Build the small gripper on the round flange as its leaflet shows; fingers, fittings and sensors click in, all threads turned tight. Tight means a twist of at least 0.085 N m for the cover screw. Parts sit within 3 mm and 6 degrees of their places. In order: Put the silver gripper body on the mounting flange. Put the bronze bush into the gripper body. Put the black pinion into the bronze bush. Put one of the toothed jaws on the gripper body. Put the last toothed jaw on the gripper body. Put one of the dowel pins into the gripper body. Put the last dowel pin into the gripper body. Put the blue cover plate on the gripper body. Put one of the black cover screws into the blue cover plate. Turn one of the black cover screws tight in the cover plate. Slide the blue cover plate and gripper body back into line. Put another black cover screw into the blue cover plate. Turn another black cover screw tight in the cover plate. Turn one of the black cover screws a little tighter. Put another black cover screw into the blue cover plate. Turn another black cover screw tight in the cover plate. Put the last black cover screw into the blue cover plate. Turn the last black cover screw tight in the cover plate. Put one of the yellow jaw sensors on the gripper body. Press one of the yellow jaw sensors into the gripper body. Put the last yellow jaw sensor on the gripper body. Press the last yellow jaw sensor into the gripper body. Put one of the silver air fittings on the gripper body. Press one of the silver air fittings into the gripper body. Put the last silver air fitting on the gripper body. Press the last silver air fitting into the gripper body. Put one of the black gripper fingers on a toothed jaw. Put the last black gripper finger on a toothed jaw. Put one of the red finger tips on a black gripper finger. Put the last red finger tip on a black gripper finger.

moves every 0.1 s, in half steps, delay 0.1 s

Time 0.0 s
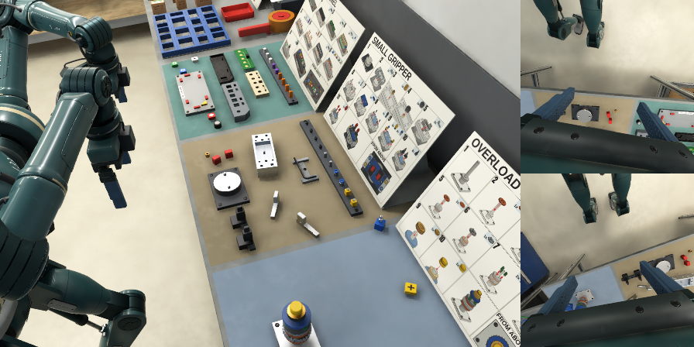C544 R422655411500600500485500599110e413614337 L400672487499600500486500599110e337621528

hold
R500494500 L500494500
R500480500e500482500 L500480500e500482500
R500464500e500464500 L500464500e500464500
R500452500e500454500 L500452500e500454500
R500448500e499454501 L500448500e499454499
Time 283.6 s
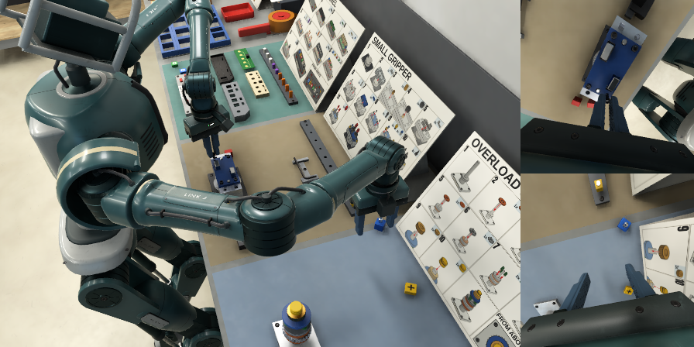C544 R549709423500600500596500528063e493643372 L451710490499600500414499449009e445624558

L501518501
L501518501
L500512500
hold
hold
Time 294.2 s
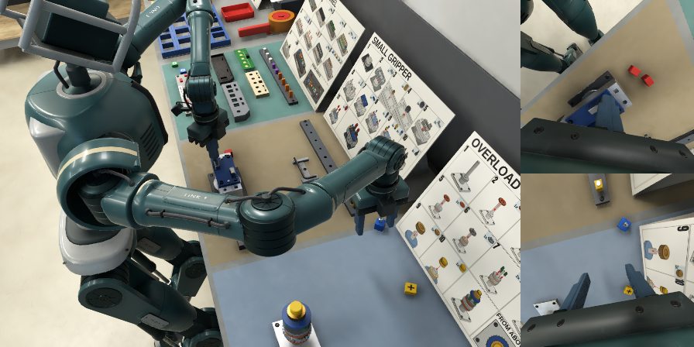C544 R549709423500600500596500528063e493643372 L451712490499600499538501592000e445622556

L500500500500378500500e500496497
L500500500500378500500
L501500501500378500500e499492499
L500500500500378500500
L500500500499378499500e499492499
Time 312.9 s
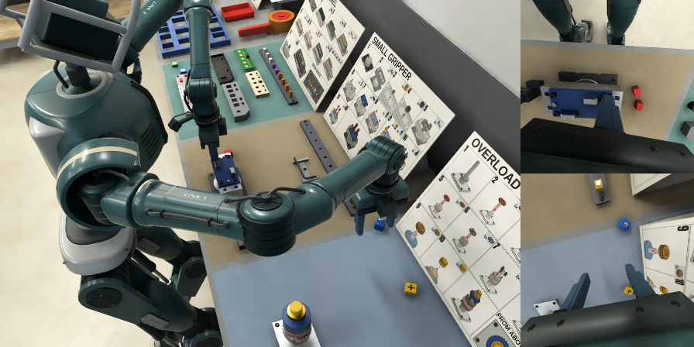C544 R548709423500600500596500528063e493643372 L451714490500600499499501600000e445614551

L500508500500594500500
L501508501500598500500e503508503
L501508504500600500500e501506504
L501508504501600499500
L503508503501598499500
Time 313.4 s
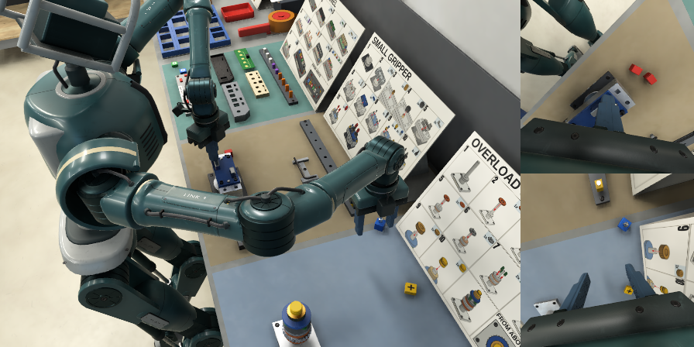C544 R548709423500600500596500528063e493643372 L451714490499600499575502566000e445615552

L504508502501592499500
L504508502500560500500
L504508502500524500500
hold
hold
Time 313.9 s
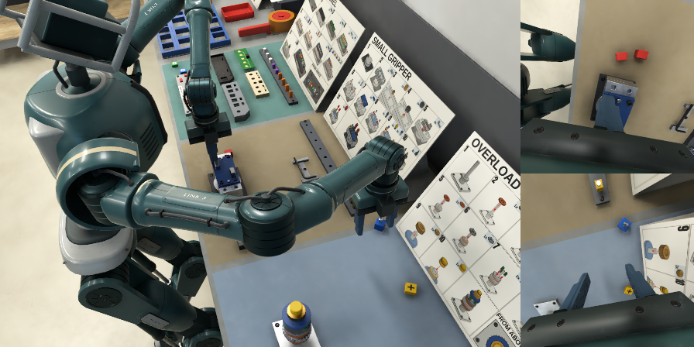C544 R548709423500600500596500528063e493643372 L450714490499600499596502528000e445617553

L505492503
L504480504501496499513e487482501
L498482504500468500500e487480501
L493492504500438500500e491486502
L496498504500422500500e496490498
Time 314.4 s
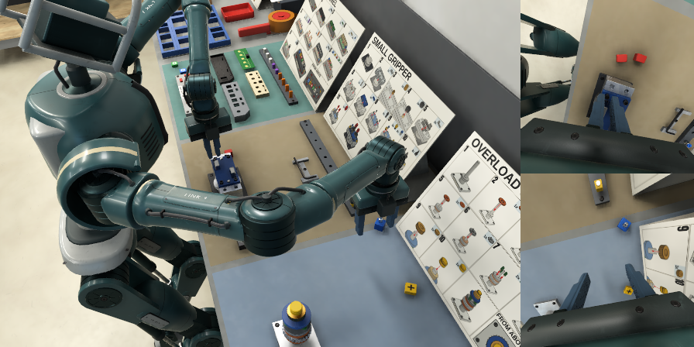C544 R549709423500600500596500528063e493643372 L451711491499600499587501549013e443614553

L497500500500418500500
L497500497500420500500
L497502497500424500500e500490492
L499500499500452500500
L500500500500482500500
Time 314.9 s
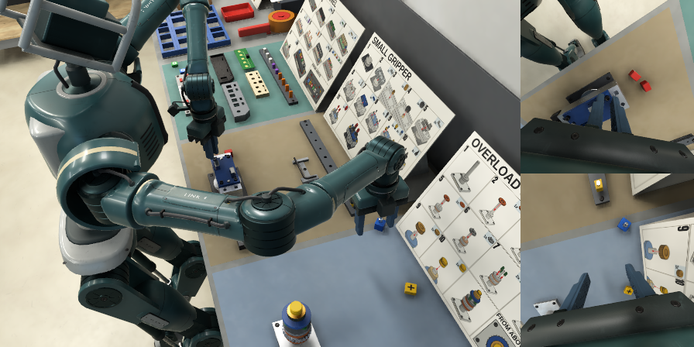C544 R549709423500600500596500528063e493643372 L450711490499600499540501592013e443612551

hold
hold
L499500501500498500500
L499502501
L499508501
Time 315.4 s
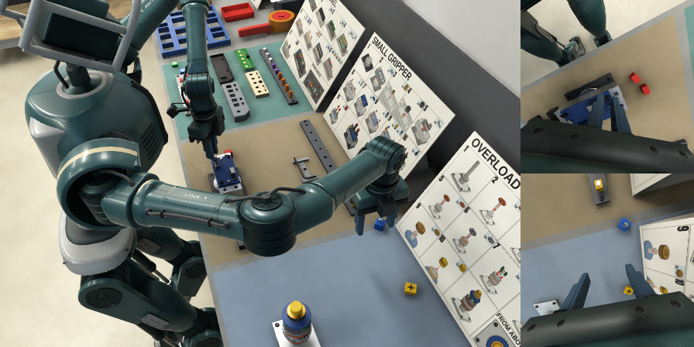C544 R549709423500600500596500528063e493643372 L450711491499600499538501593013e443612551

L500516500
L500520500
L500518500500500500487
L500510500
hold
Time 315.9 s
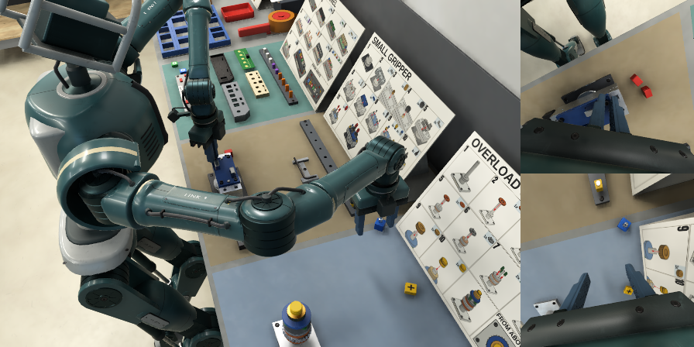C544 R549709423500600500596500528063e493643372 L450715491499600499538501592008e445614551

hold
L500502500500506500500
L501502501500538500500
L501502501500572500500e500502503
L503502503500590500500
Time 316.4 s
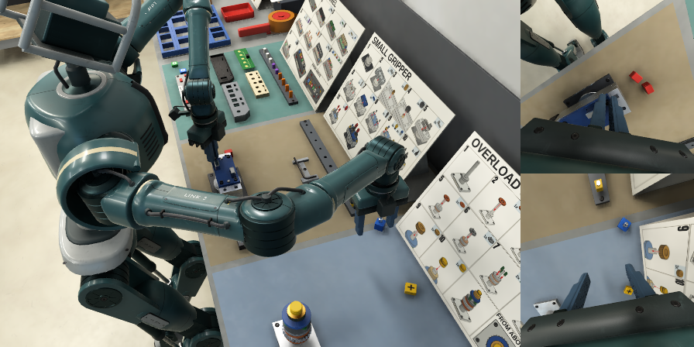C544 R549709423500600500596500528063e493643372 L450715491499600499560501580008e445614551

L503502503500590500500
L501502501501558501500
L500502500500524500510
L500502500500506500504
L504502502501496499500
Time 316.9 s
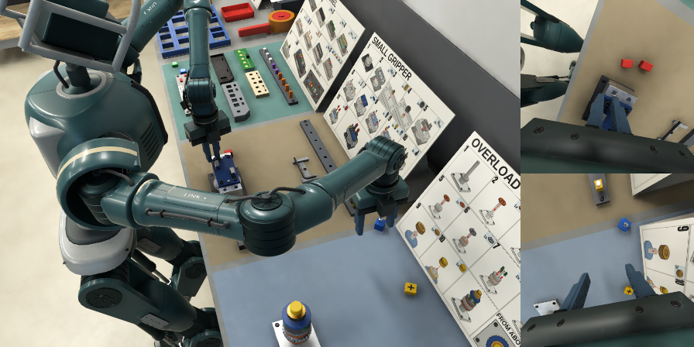C544 R548709423500600500596500528063e493643372 L450715491499600499588502548016e445615552

L504502502501462499500e503492492
L499502499500428500500
L499502499500410500500e502494490
L499502499500412500488
L499500499500444500500
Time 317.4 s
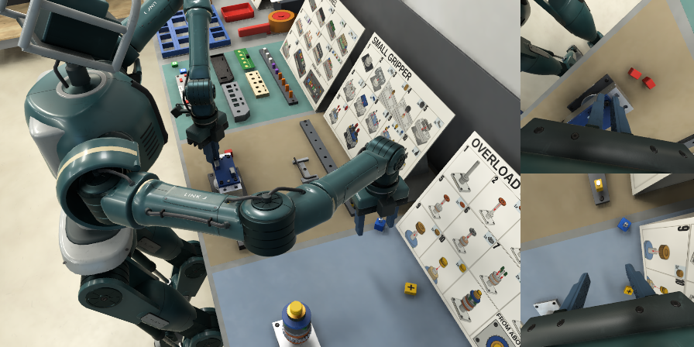C544 R549709423500600500596500528063e493643372 L450715491499600499546501589009e445614551

hold
L500500500500496500500
L501500501500504500500
L501500501500526500500
L501500501500544500500
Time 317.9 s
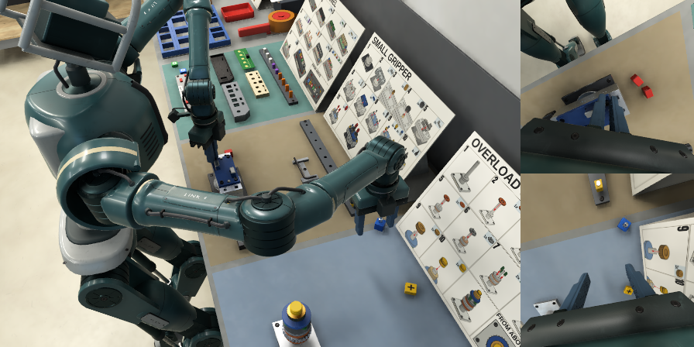C544 R549709423500600500596500528063e493643372 L450715491499600499541501591009e445614551

L501500501500534500500
L500500500500514500500
hold
hold
L501500501500526500500e499494496
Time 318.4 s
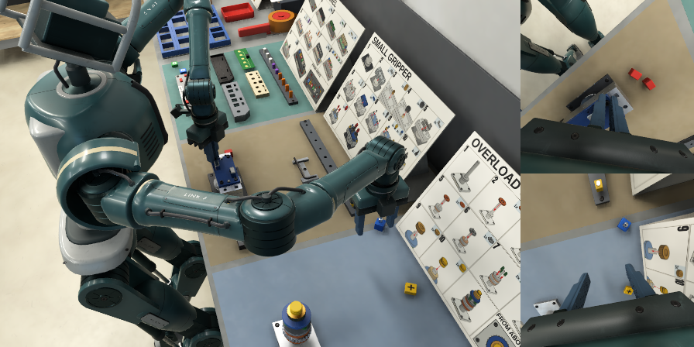C544 R549709423500600500596500528063e493643372 L450715491499600499558501582008e445615551

L501500501500550500500
L503500503501562499500
L501500501500558500500
L501500501500538500500
hold
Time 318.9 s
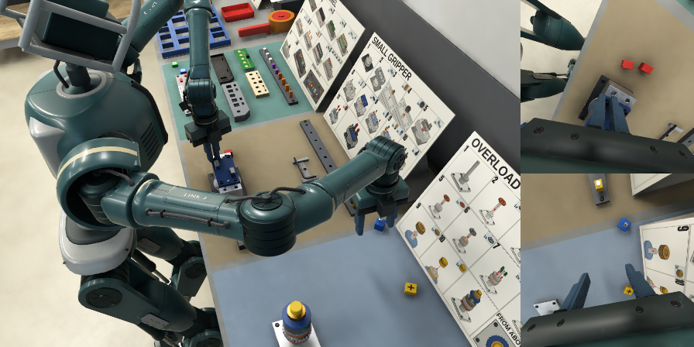C544 R549709423500600500596500528063e493643372 L450715491499600499587501549009e445615552

hold
hold
R496506525500500500464 L500500500500500500510
R491512556 L500496500500500500504
R485518583 L503480500
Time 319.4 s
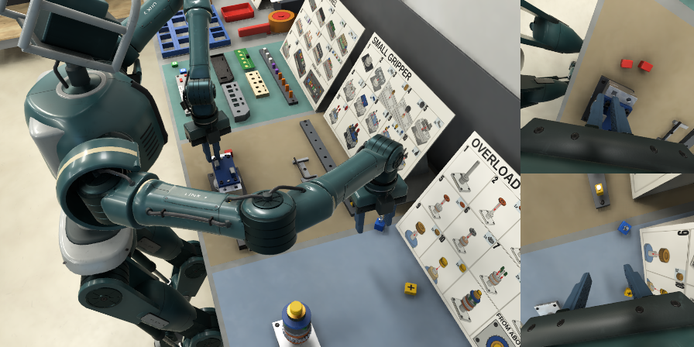C544 R547710428500600500596500528049e495644376 L450715491499600499588501548015e445615552

R483520598 L507464507500496500500
R480522606 L506458537499478499500
R480522606 L510468574499456499507e423512582
R482522607 L514486603500440500500e409560611
R483520601500498500500 L515500616501432501500e399582609
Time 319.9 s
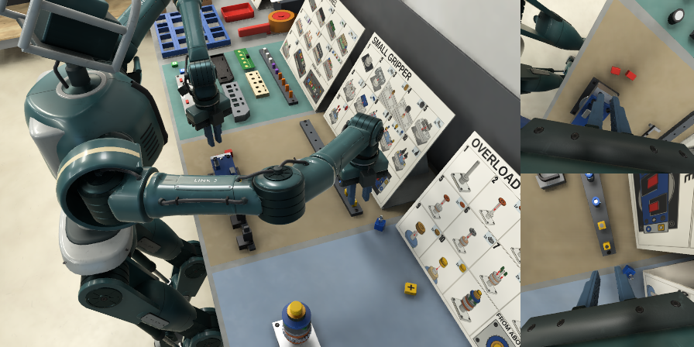C544 R542716455500600500596500528027e498647396 L452707504500600499571501570020e429618568

R485516580 L511504621501428501500e388584591
R488512556 L507504622501426499500e384568566
R496506528 L503506623501426499500e384568550
R498502510 L498506625501426501500
L493504624501426501500
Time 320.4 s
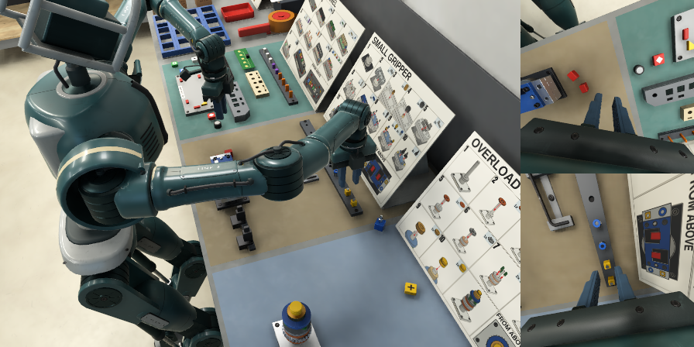C544 R540719469500600500596501528027e498649407 L454708533500600498519501598020e405634584

L490504621503428500500
L484504621503428500500
L482504621501428501500
L476504615500430500500
L474504606503434500500
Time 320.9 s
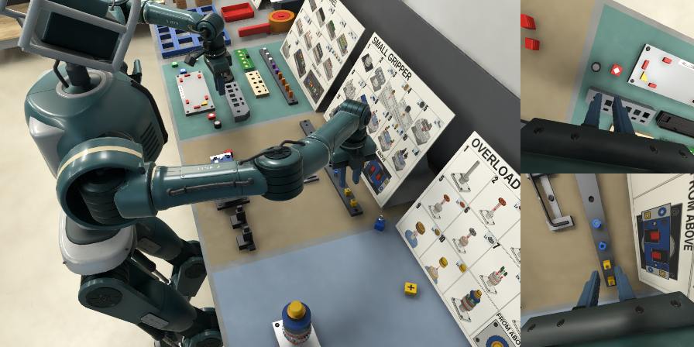C544 R540719468500600500596500528027e498649407 L450709568500600499450501586020e377647586

L478502587503448500500
L485502559501464501500
L494502529500482500500
L498500510
hold
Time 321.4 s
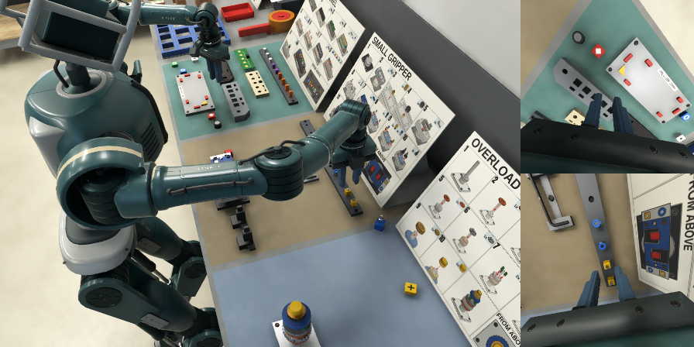C544 R540719468500600500596500528027e498649407 L447710581500600499427501568020e372650585

hold
hold
hold
R500518503
R500534506
R500542503
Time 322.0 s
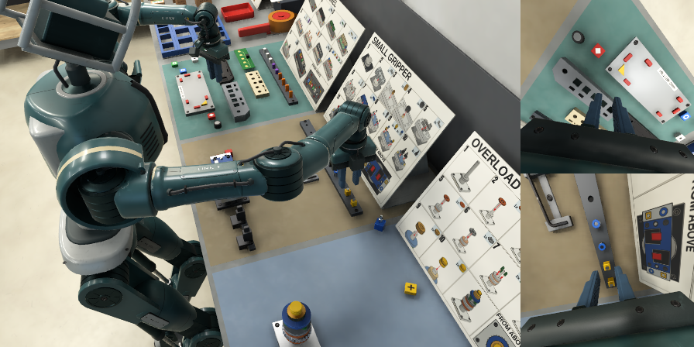C544 R540722469500600500596500528027e498651408 L447709581500600500427501569020e372650585

R500534503
R500520500
R500508500
hold
hold
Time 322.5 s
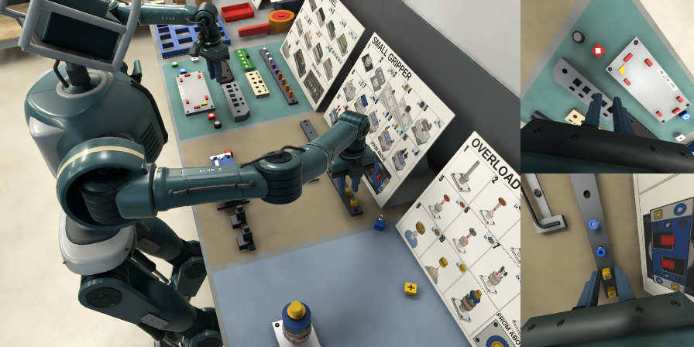C544 R540727469500600500596500528027e498654409 L447709581500600500427501569020e372650585

R500498500501500501473
hold
R500500500
hold
hold
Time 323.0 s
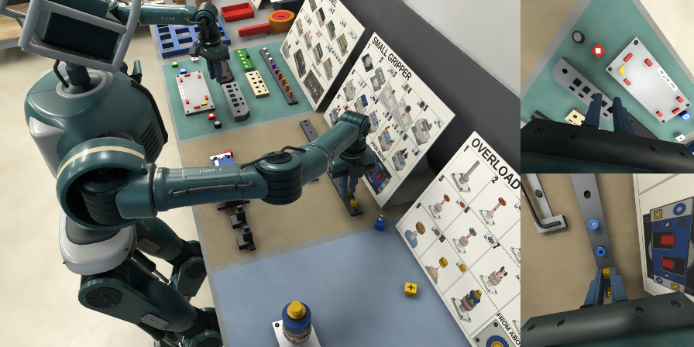C544 R540727469499600501596501528012e498654409 L447709581500600500427501569020e372650585

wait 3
R496474501
R487446501
R459430499
R429432496500500500500
R405448496
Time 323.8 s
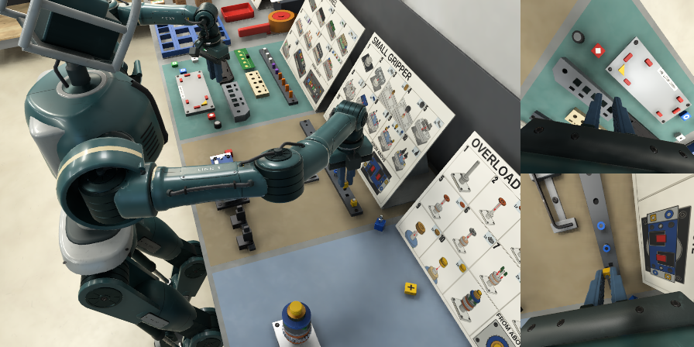C544 R534716469500600501596500528012e498646402 L447709581500600499427501569020e372650585

R391468498e497462457
R384480499
R383482497
R383484497
R383484497
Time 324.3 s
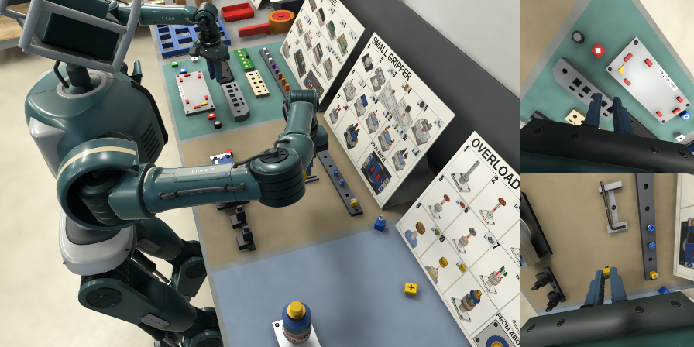C544 R505708468500600501596500529012e497638393 L447709581500600499427501569020e372650585

R383484497
R383484497e497476511
R383488497e497476521
R391494498
R426516499
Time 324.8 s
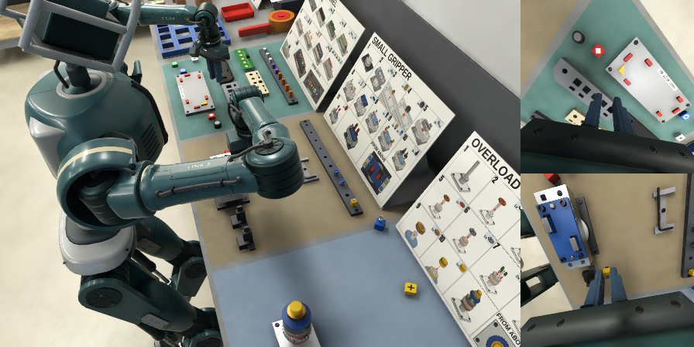C544 R474704467500600500596500529012e497633397 L447709581500600499427501569020e372650585

R466536501
R490532501
hold
hold
hold
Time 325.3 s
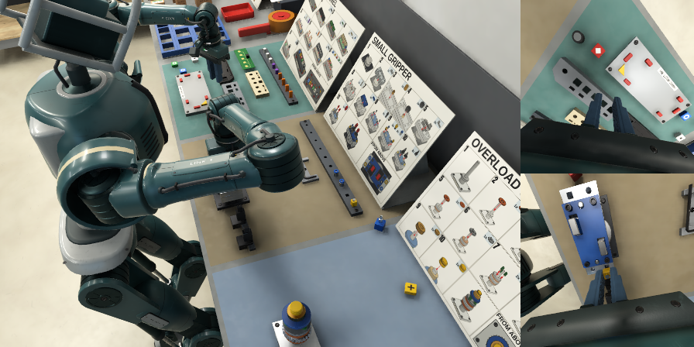C544 R467709466499600500596501528012e497635399 L447709581500600500427501569020e372650585

R500502500500502500500
R499504499
R499512499501502501500
R500518500
R500522500
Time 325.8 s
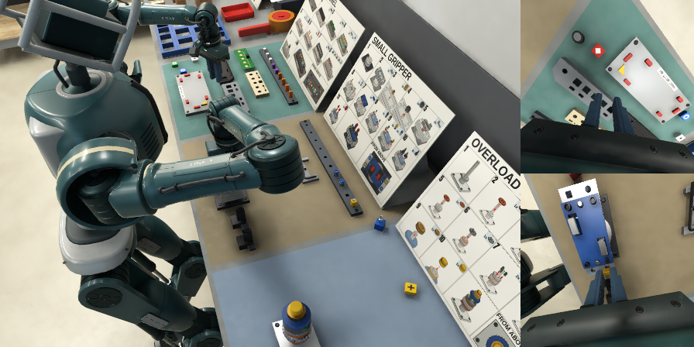C544 R467712466499600501596501527012e497637399 L447709581500600500427501569020e372650585

R500520500
R500512500
hold
hold
R500502500500500500510
R500502500500500500506
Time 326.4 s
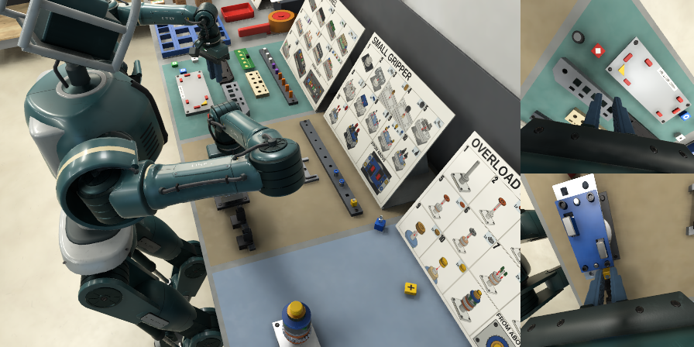C544 R467714466499600501596501527012e498638399 L447709581500600500427501569020e372650585

hold
hold
R500492500
R501478499499500499500
R501474499499500499482
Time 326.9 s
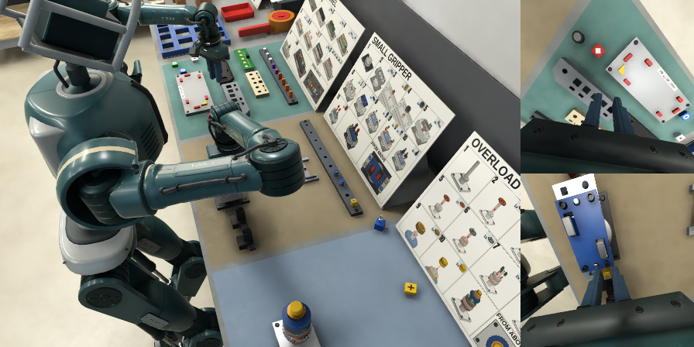C544 R467713466499600501596501527018e498637399 L447709581500600499427501569020e372650585

hold
hold
hold
R500502500
R500508500
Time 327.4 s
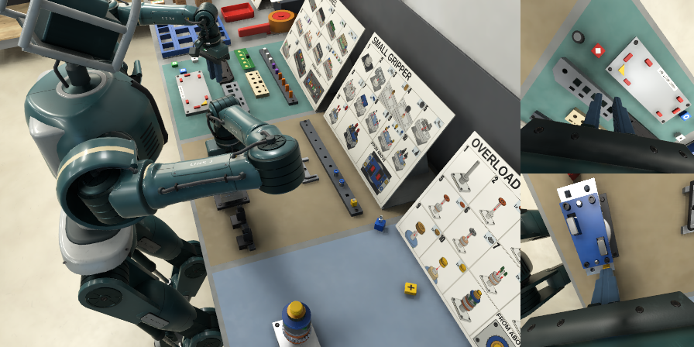C544 R467711466499600500596501527000e497636399 L447709581500600500427501569020e372650585

R500510500
hold
hold
R499516501
R498524504
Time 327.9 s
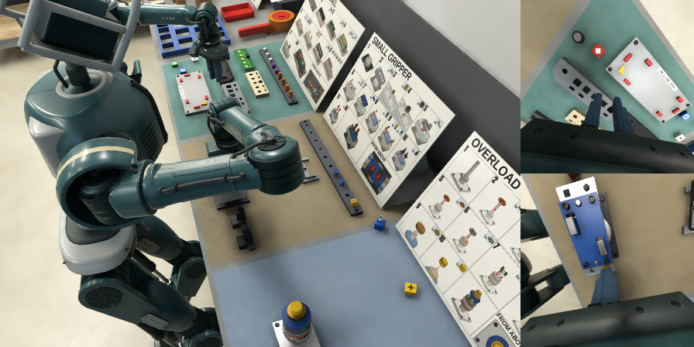C544 R467711466499600500596501527000e497637399 L447709581500600500427501569020e372650585

R497526503
R497522503
R499514501
R497504500
hold
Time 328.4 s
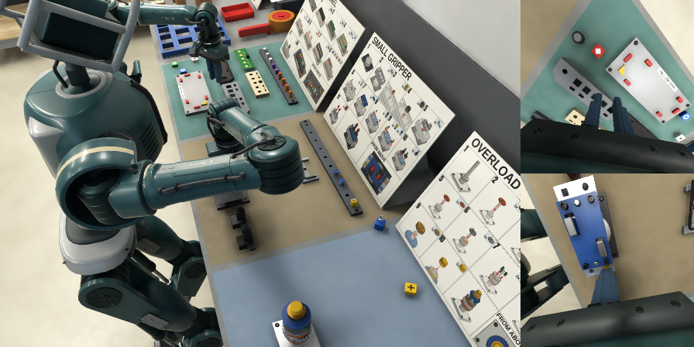C544 R467712466500600500596500527000e498637399 L447710581500600500427501569020e372650585

R499504499
hold
hold
R510482499
R527466497500500500527
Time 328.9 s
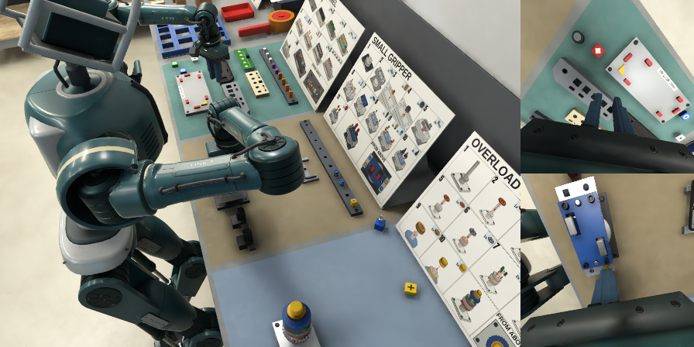C544 R468711466499600500596501527000e497636399 L447709581500600499427501569020e372650585

R563474495e496486469
R591498491e498500462
R605512489e499512466
R607518488e500516473
R607520488
